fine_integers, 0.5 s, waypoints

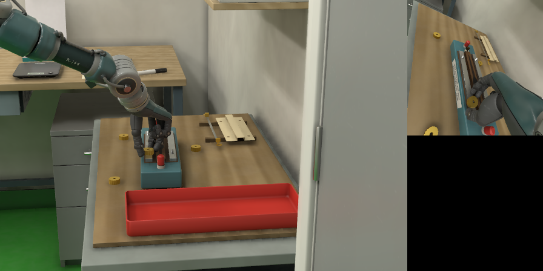R 448 -287 81, -1 -1 -100, 63 78 -1, 31, tips 15 23 124, 24 70 126, 7 70 125, -10 40 66, -21 40 58. Base. Camera 415 -1785 623, 10 94 -32, 99 -11 0
44833,-28691,8127,-10446,-29599,121,3144,1521,2338,12447,2366,6967,12566,679,6995,12509,-973,4018,6574,-2149,3961,5765,0,0,0

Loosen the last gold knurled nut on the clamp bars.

44846,-28668,8136,-17629,-25955,90,3162,1502,2368,12448,2433,7027,12581,586,6975,12499,-973,4022,6588,-2096,3971,5844,44,-6,6
